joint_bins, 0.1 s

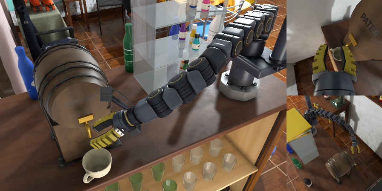R joints -47 26 13 6 -61 16 -105, 667 183 232, 75 -36 -56, -43 -90 0, 34. Camera 740 589 688, -33 -69 -65, -90 44 -1

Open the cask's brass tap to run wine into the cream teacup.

128 127 129 129 127 127 128 93
